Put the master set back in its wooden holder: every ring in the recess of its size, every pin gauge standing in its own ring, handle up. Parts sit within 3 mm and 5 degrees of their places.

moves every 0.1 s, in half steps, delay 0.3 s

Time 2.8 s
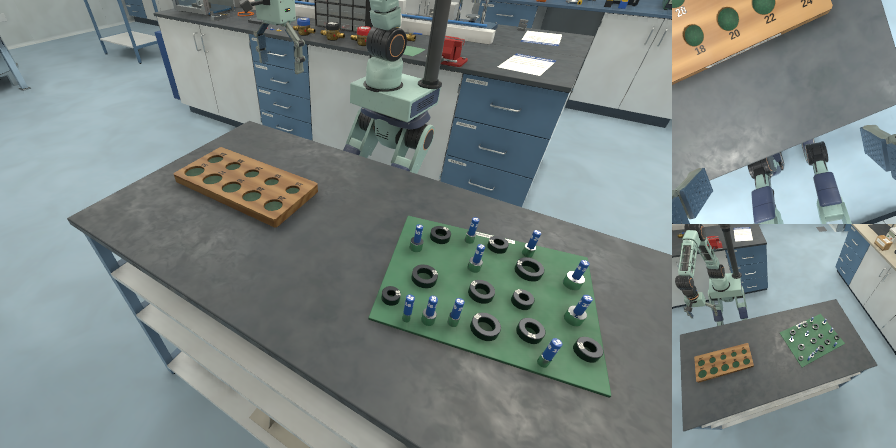C541 R461591524500600500425500566138e526505581

hold
B500501500
B500504500
B501509500
B501513500
B501517500
B501521500
B502525500
B502528500
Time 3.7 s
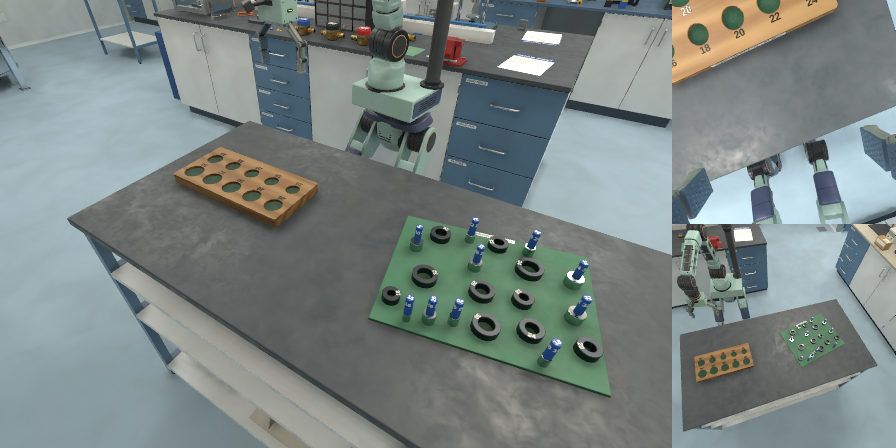C541 R464591521500600500425500566138e530505577

B502530500
B502532500
B502535500
B503537500
B503537500
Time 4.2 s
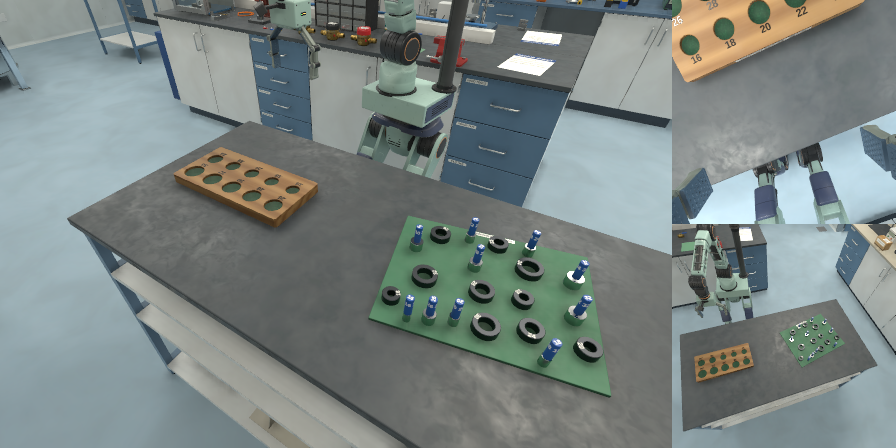C541 R475591511500600500425500566138e541505566

B503537500
B502538500
B502538500
B502537500
B503535500
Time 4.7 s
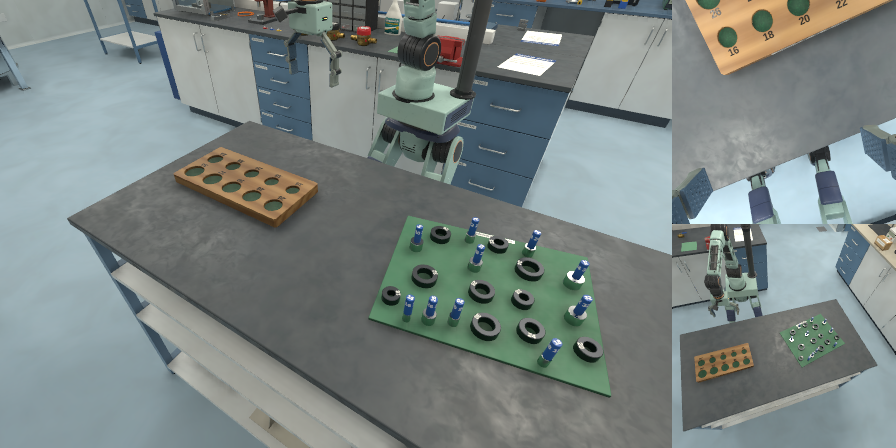C541 R489591496500600500425500566138e555505552

B502533500
B502530500
B502527500
B502524500
B501521500
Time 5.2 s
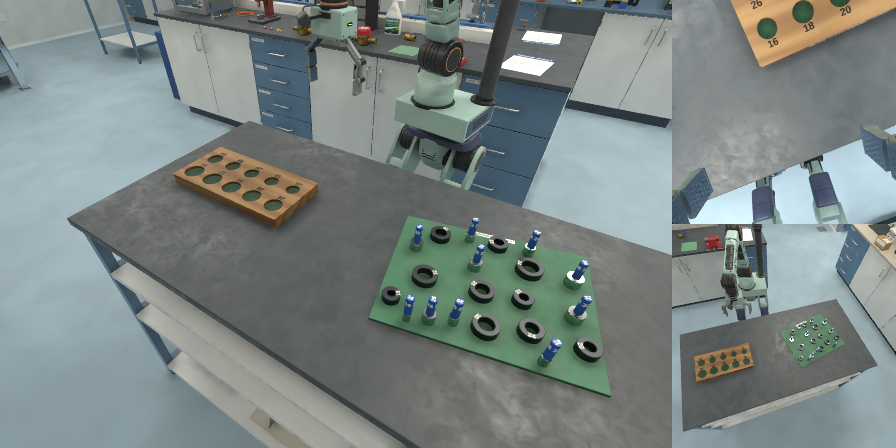C541 R502591483500600500425500566138e569505539

B501517500
B501513500
B501509500
hold
hold
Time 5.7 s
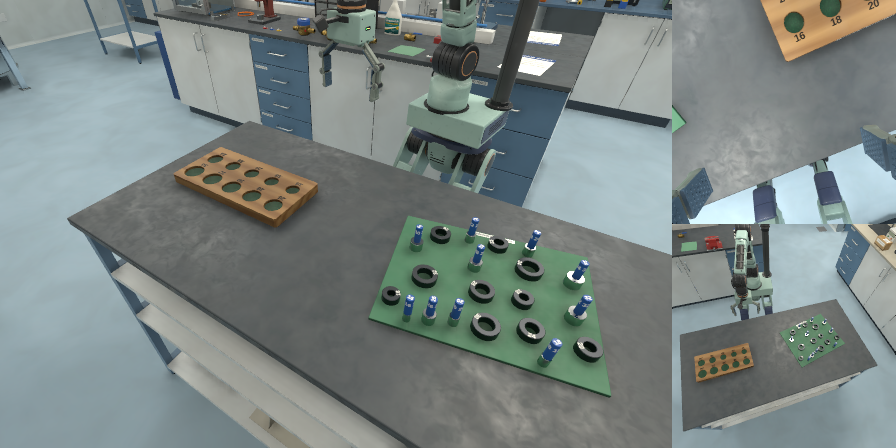C541 R511591474500600500425500566138e576505531

hold
hold
hold
hold
R502504488500498500496
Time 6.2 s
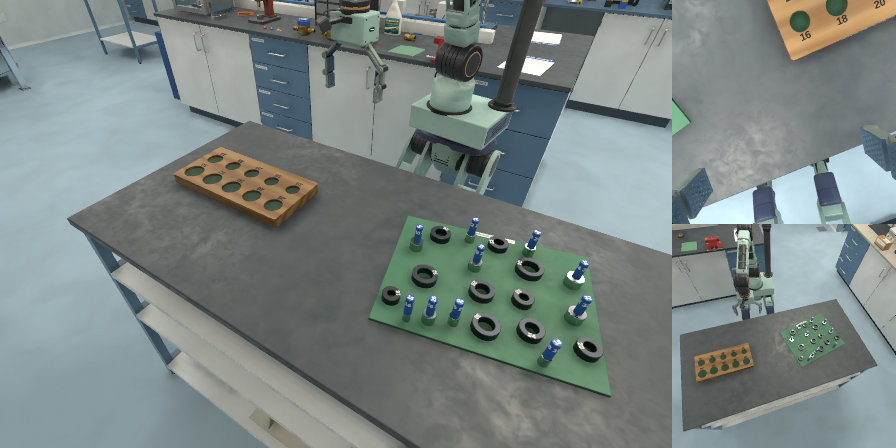C541 R512591473500600500425500566138e577505530

R505508471499498502486
R508514445496494503500
R512518424496492503478
R515522408496492503500
R515526399495490504481
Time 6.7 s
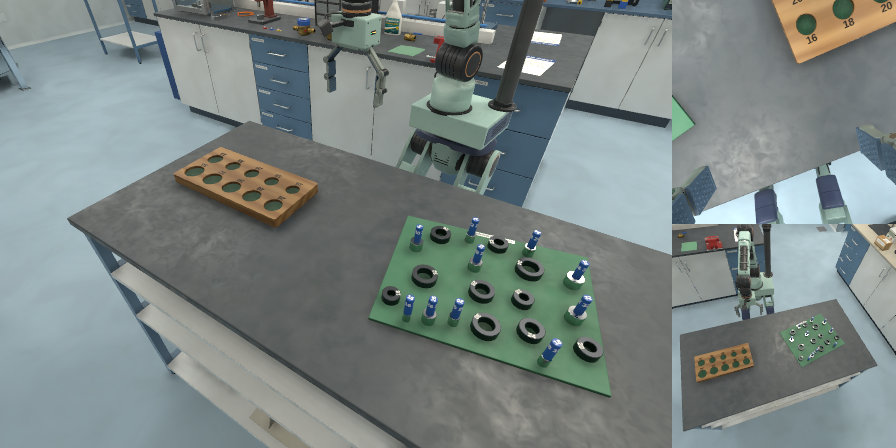C541 R513592467499600499423500564124e575506528

R516526397494490506500
R516526397493490505481
R516526397494490503500
R516526397494490503481
R516526397494488503500
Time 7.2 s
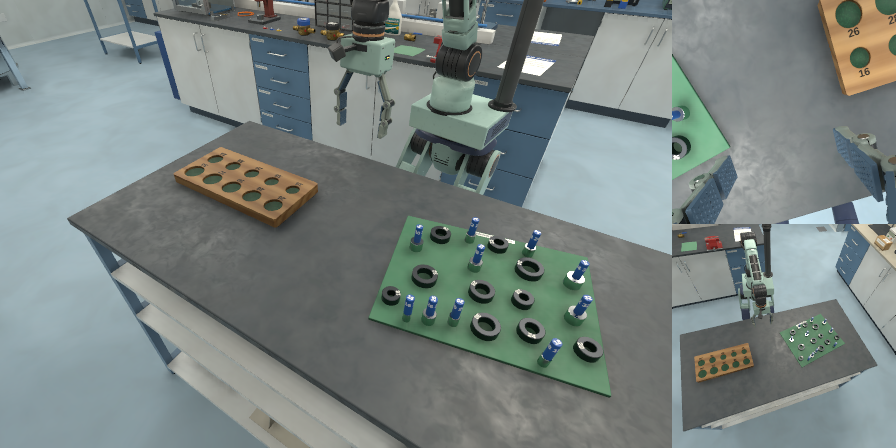C541 R517599441496600495418500557094e569512515

R518524398493488505481
R516526397491490504500
R516526397492490502481
R515526399494490503500
R516526397494490503500
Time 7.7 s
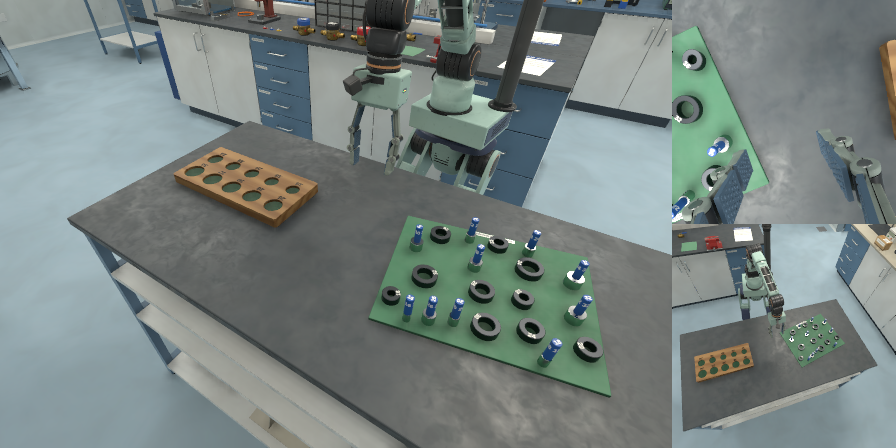C541 R521606413494599490413500549062e564522498

R517526395491490504500
R514528400491490504500
R515534408494490503500
R512544417495492502500
R509550443495494502500
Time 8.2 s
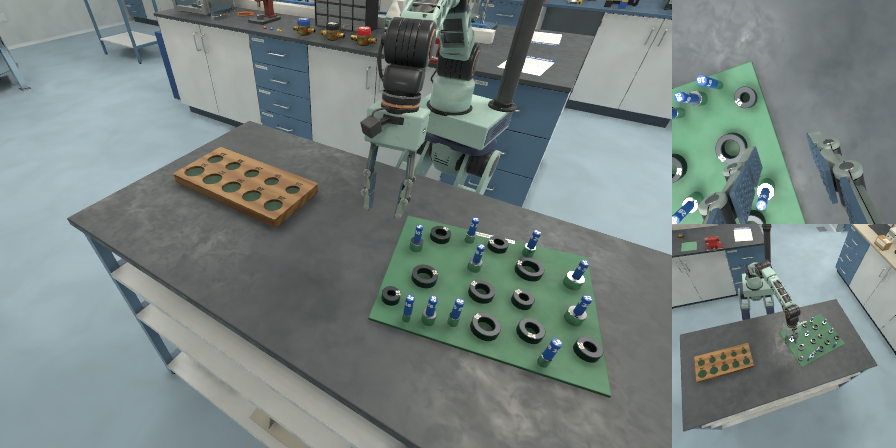C541 R526613385493598484409500540050e562542479

R504546472
R500526491
R499512497
hold
hold
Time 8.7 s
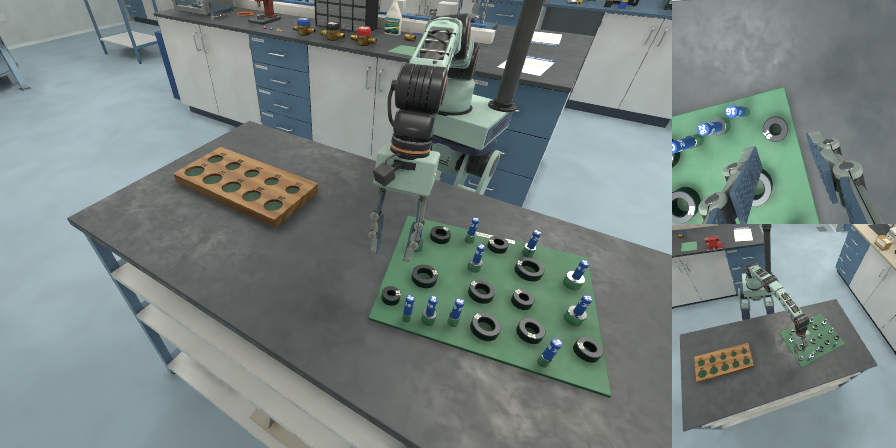C541 R528625373493598481407500536050e562558469

hold
R501510494497500501500
R502522485495500502500
R505542475492500502500
R507556472491500504500
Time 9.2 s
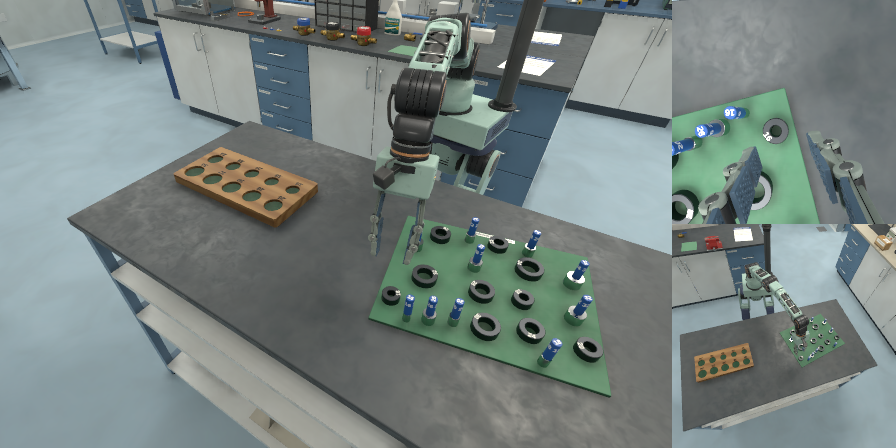C541 R528626372492598480407500536050e562557469

R504558480494500503500
R501548489
R499528497
R500512500
R500502500
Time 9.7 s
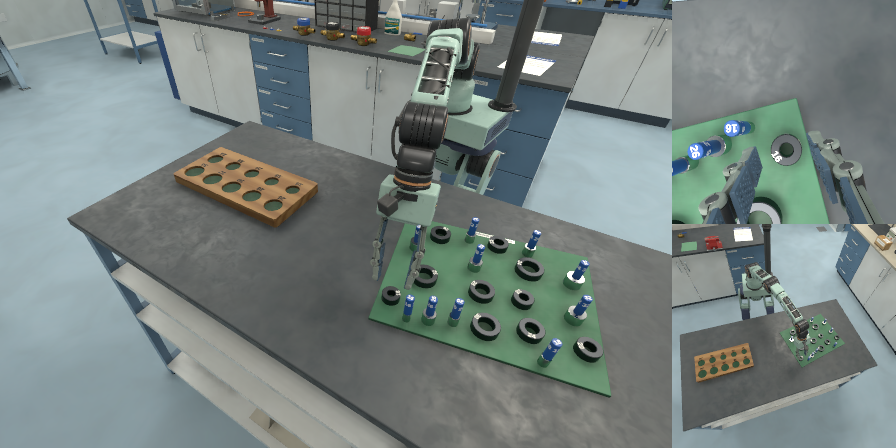C541 R529639367490596475407500536050e563560467

hold
hold
R500508500
R502518501
R502530501
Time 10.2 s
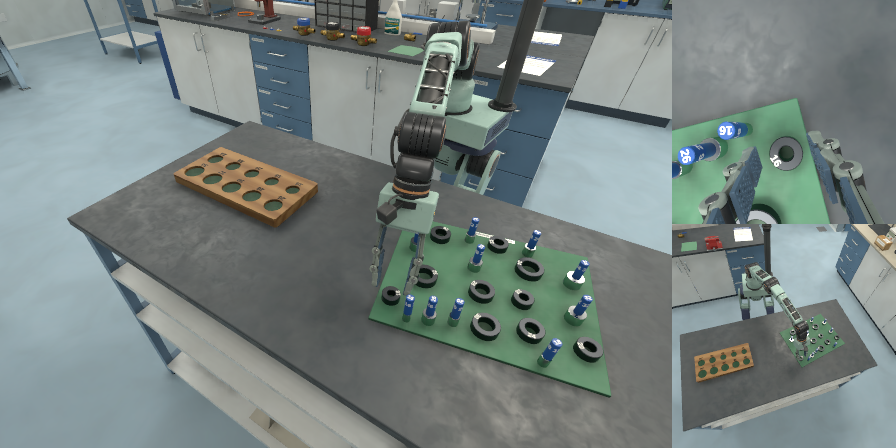C541 R529640367490596475407500536050e563561467

R500532500
R500524500
R498512499
hold
hold
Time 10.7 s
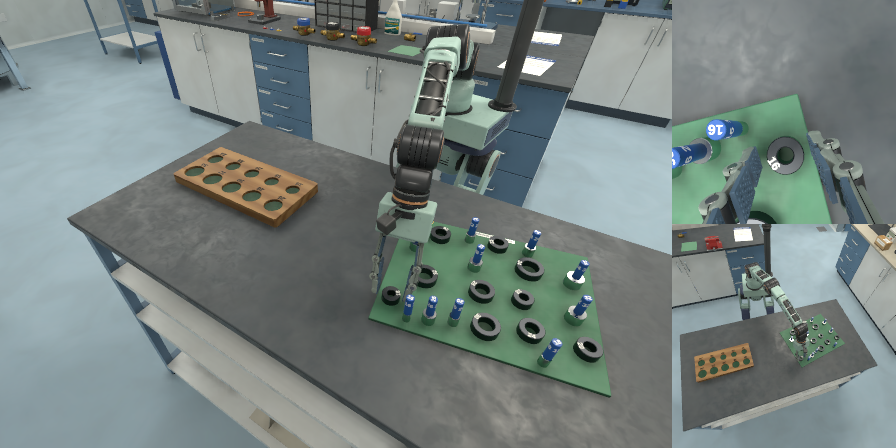C541 R529647367490596475407500536050e563563467

R500500500500500500477
hold
hold
hold
hold
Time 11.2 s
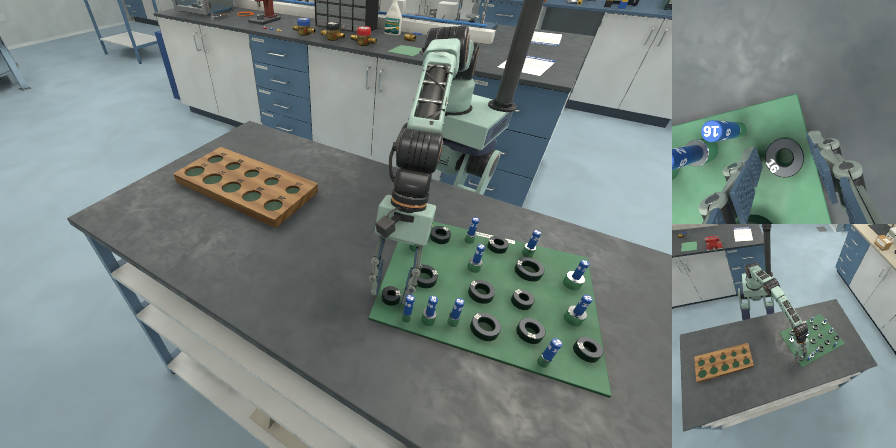C541 R529648367490596475407500536043e562563467

hold
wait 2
R498490503
R494478510
R480470532
R464470556
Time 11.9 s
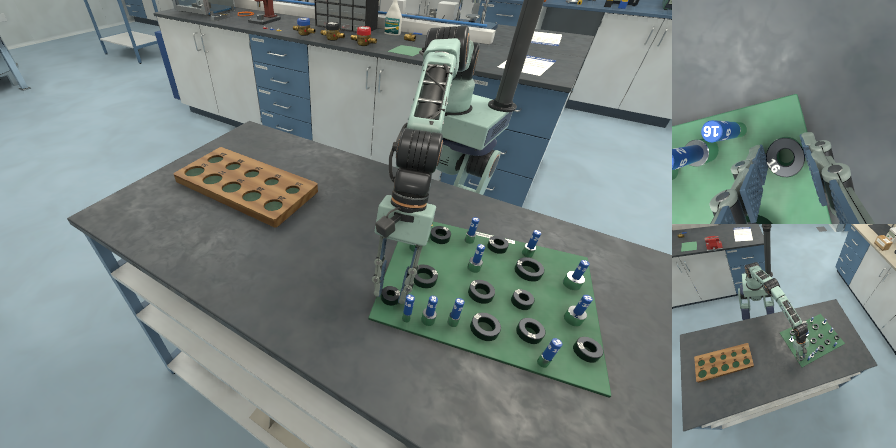C541 R529647367490596475407500536037e562562467

R449474575497500501500
R442478587
R441482593498500499500
R442486591498500499500
R442488591499500502500
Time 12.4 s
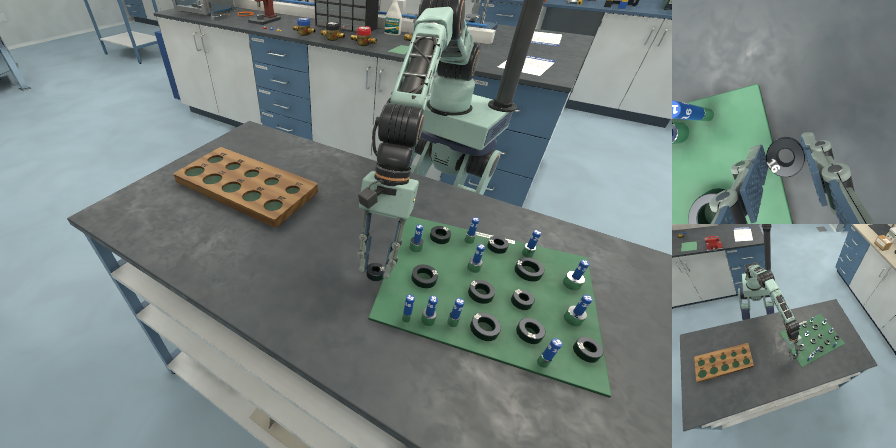C541 R519640383489596473407500536037e557545479

R441488590499500502500
R441486590497500501500
R441488590
R441486593497500501500
R442488591
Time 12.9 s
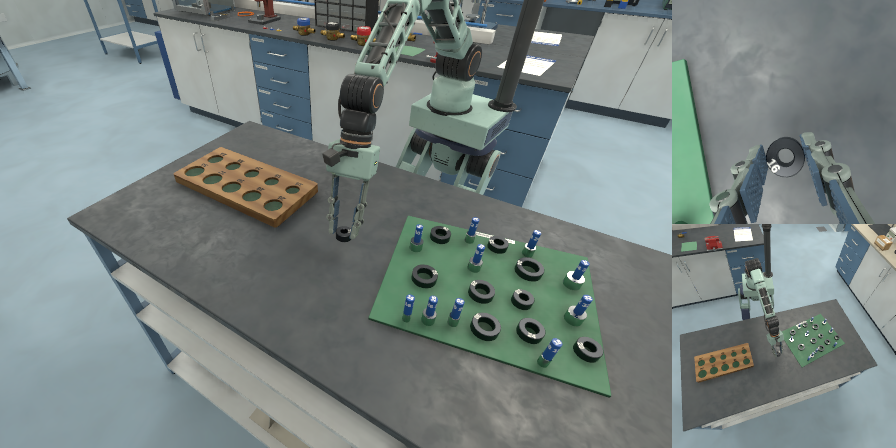C541 R503637407489595470407500536037e550531497

R440488592499500502500
R441488590497500501500
R440488592
R442490591
R446496584499500502500
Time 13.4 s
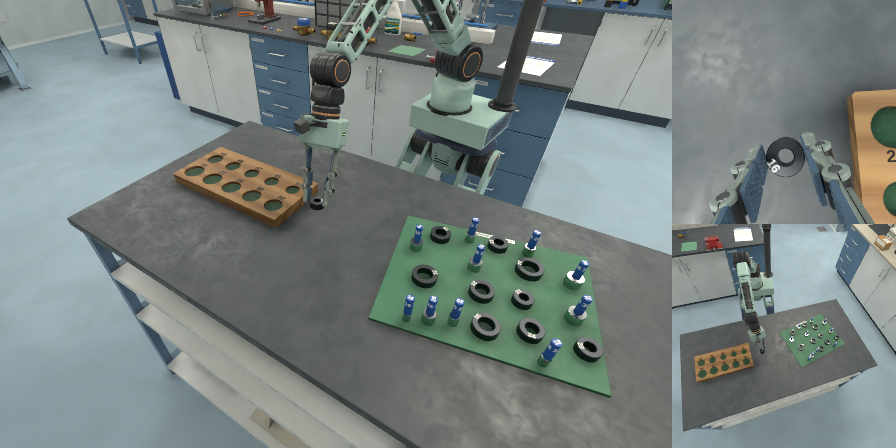C541 R486634432488594467407500536037e545524514

R451500576
R463508557
R476514535
R490514515
R498506503
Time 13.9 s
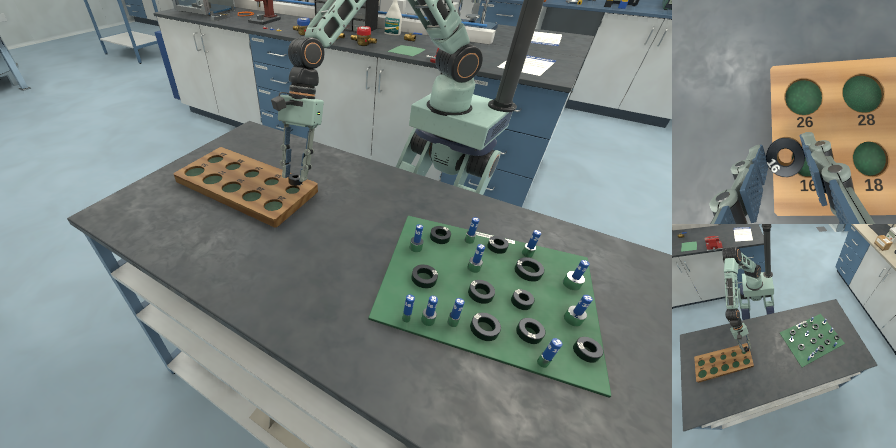C541 R473633454487593466407500536037e540523527

hold
R500500500
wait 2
R499508497
R497520496
R497530501
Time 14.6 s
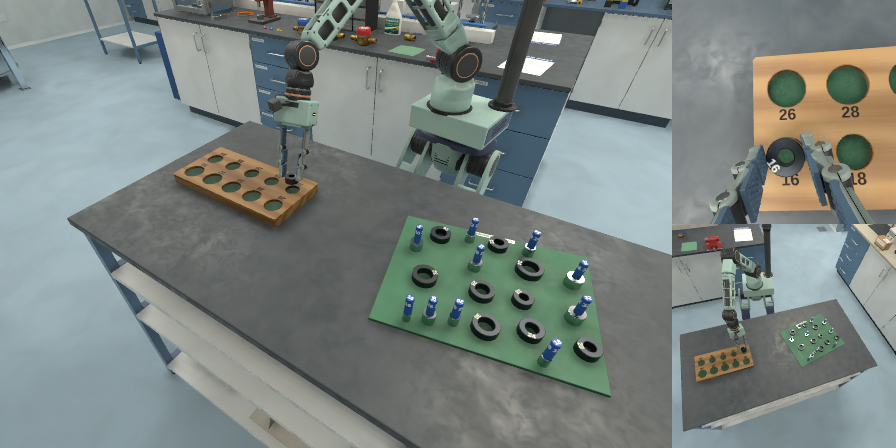C541 R471635456487593466407500536037e539524527

R500532504
R501526507
R502518505
R502512501
R499510497
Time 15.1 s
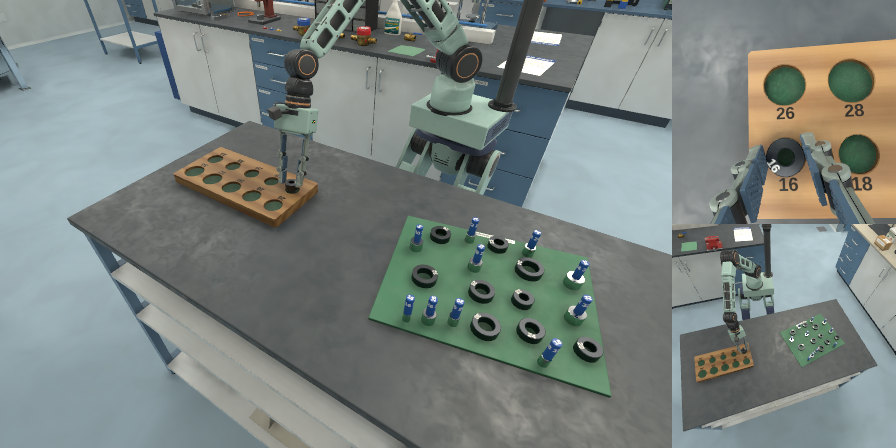C541 R471642456487593466407500536037e536527526

hold
hold
R500502500500500500511
hold
hold
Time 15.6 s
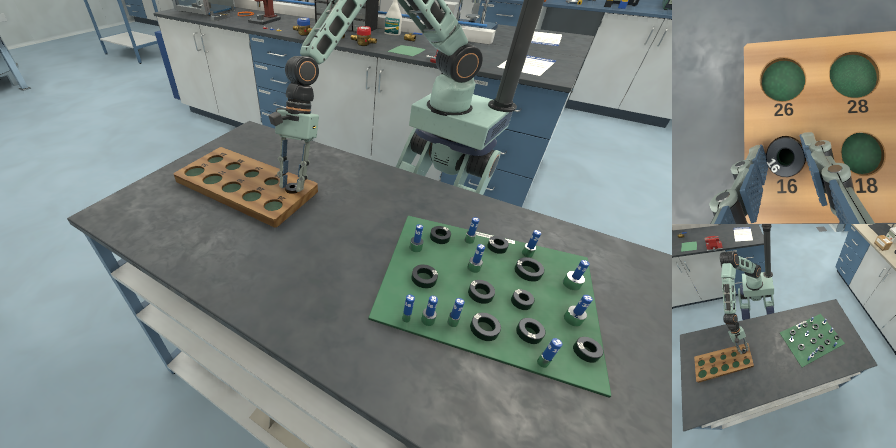C541 R471644456487593466407500536037e535528526

hold
R500498500
R500486500
R504474497
R523462488
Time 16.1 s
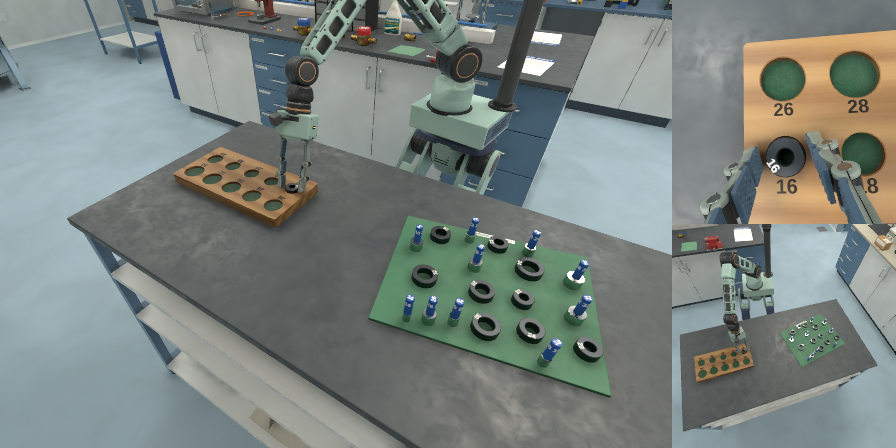C541 R471644456487593466407500536048e535528526

R548458476500502500500
R574468466504504497500
R591486457509506496500
R594498454512508495500
R597500453512510495507
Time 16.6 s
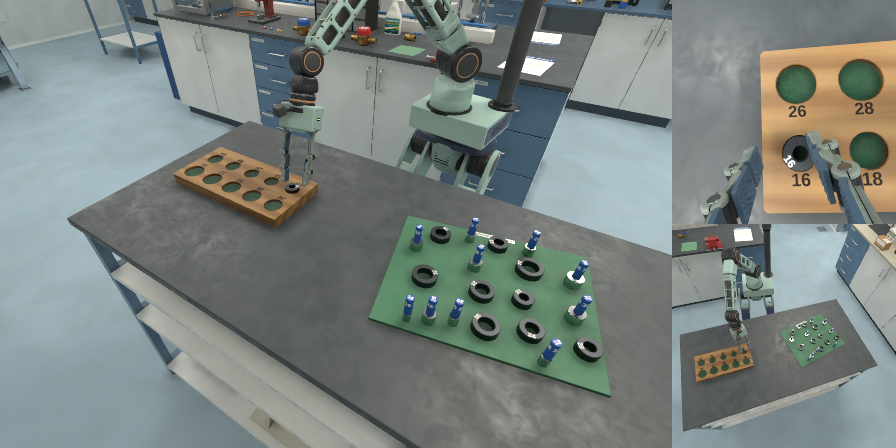C541 R478636452487593467407500537048e544521524

R599502454512510495500
R599502454513510493509
R600502452513510493500
R596502455514512492500
R599502454514512492500
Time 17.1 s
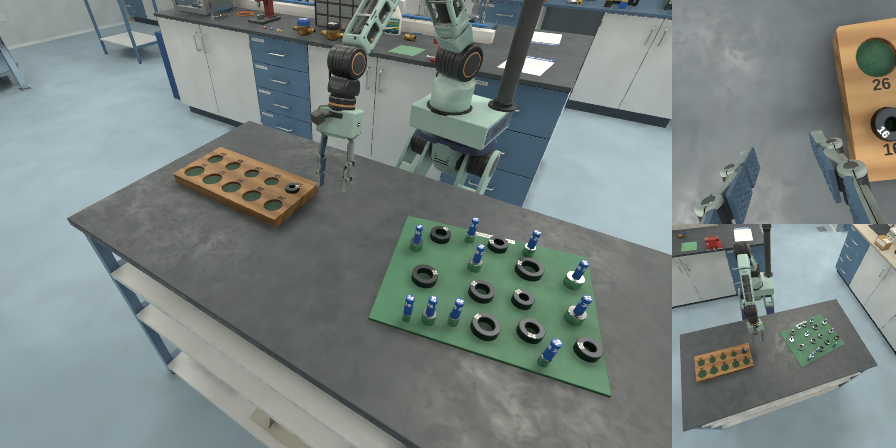C541 R505635440489597478410500545057e558517512

R600502452512510491500
R597502453511510492500e522512464
R596502455511510492500
R598504456509510491500
R599504454509508491500
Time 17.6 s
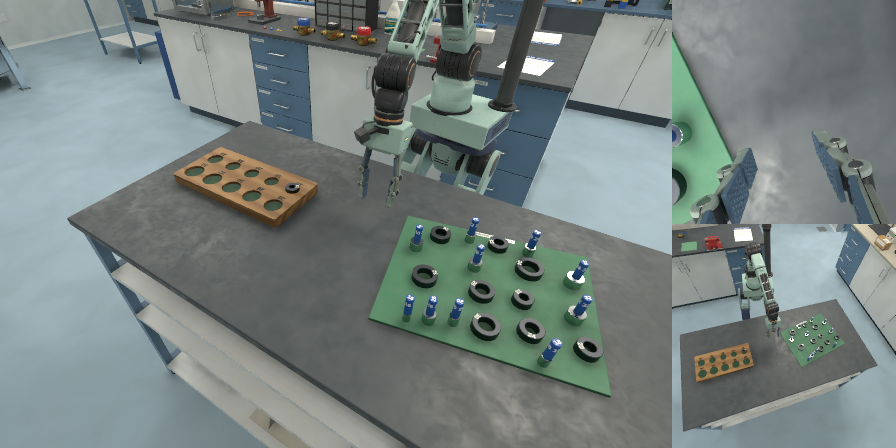C541 R531635428494599491416500554060e567519501

R593508456506506494500
R581512461504504497500
R562516471501502498500
R537520482
R517514491
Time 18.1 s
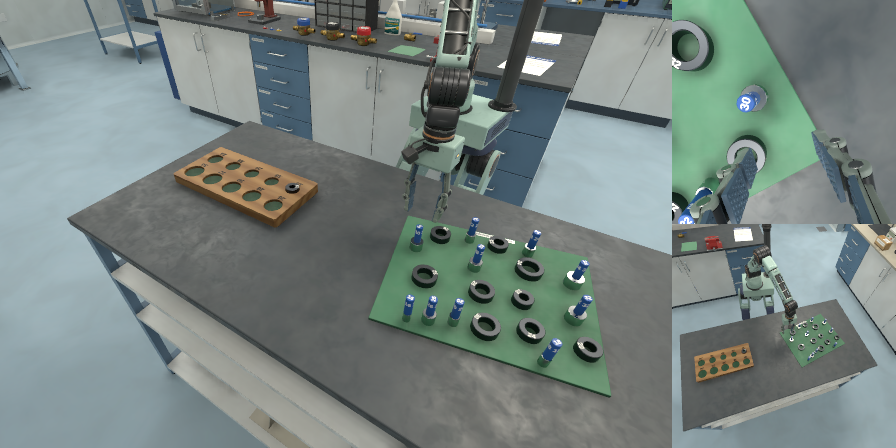C541 R557637416499600499420500560060e574524490

R504508497
hold
hold
hold
R499508502
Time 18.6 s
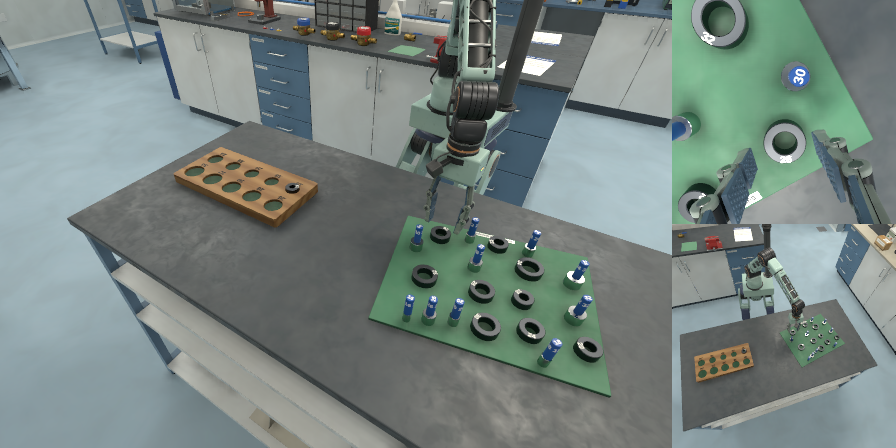C541 R564641412499600500420500561060e575526488

R501518503
R501530503
R502534501
R500526500
R500512500
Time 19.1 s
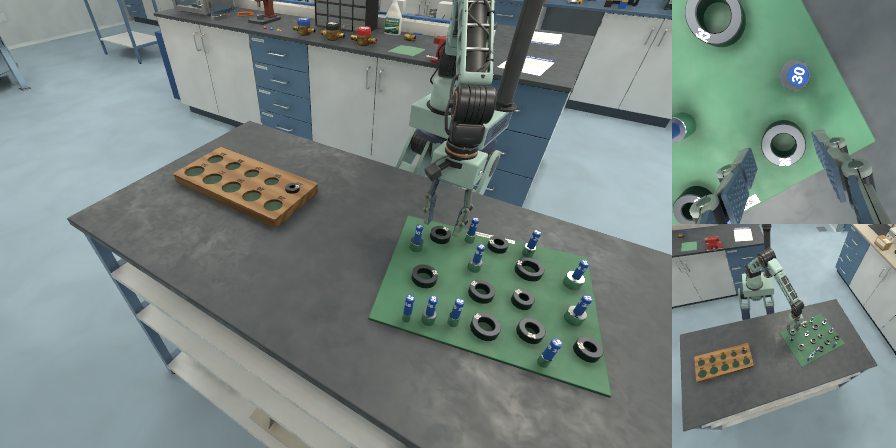C541 R564644413500600500420500560060e575527487

R500504500
hold
hold
R500500500500500500477
hold
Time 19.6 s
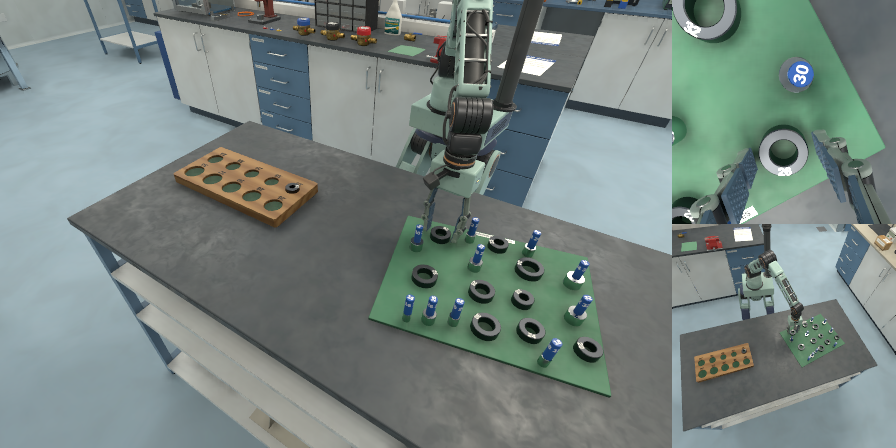C541 R564648413500600500420500560060e575528485

hold
hold
hold
hold
hold
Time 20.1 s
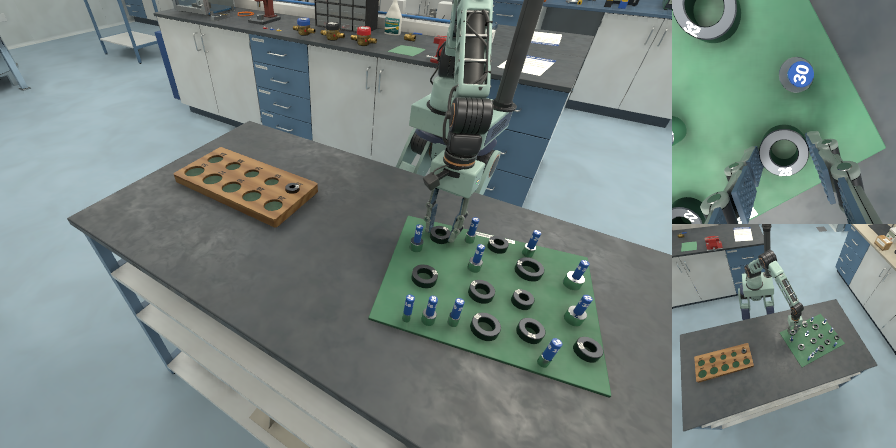C541 R564648413500600500420500560048e575528485

hold
R499486502
R492470502
R463458509
R434458516
R409466523
R400476524499500502500
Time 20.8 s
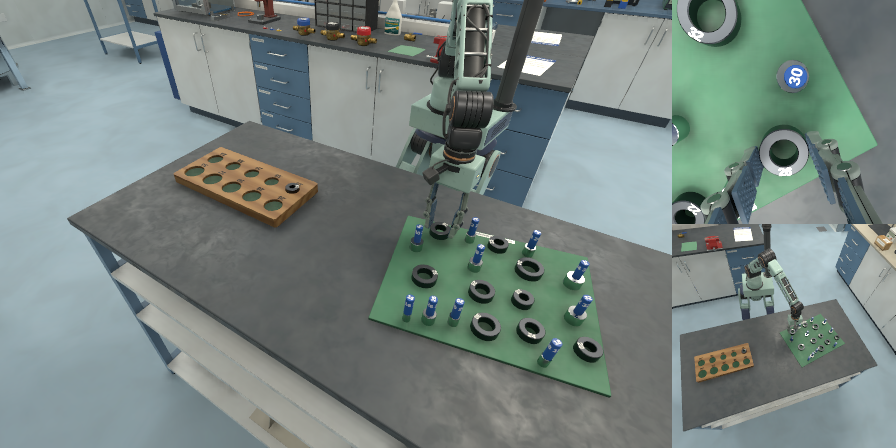C541 R561643414499600500420500560048e574526488

R392484525
R391488527496500503500
R392494525
R391494527498500503500
R391494527498500503500
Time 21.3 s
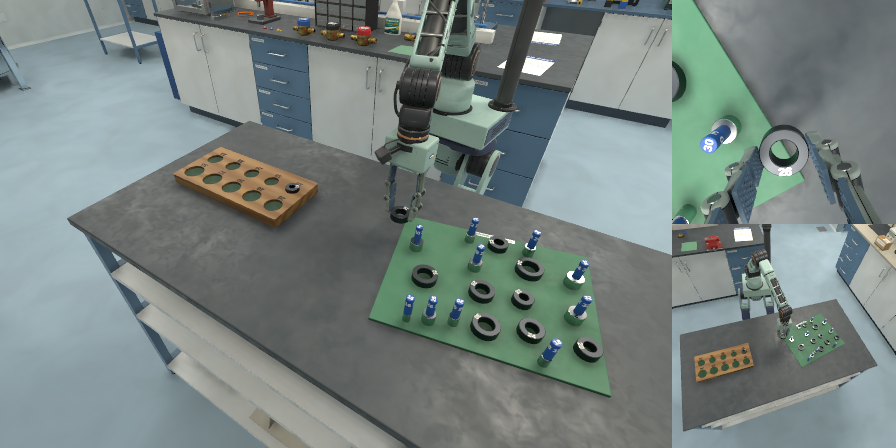C541 R534637420499600498420500560048e564525494

R391492527496500503500
R393492528496500503500
R394494526498500503500
R392494525498500503500
R392494525498500503500
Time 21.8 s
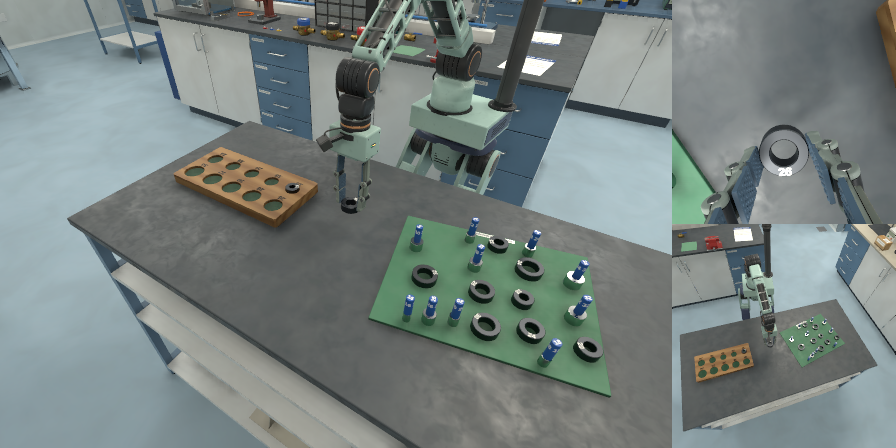C541 R505635427498600495420501560048e552530497

R394494526496502503500
R394496526496502503500
R400500524498500503500
R408504522
R434510516
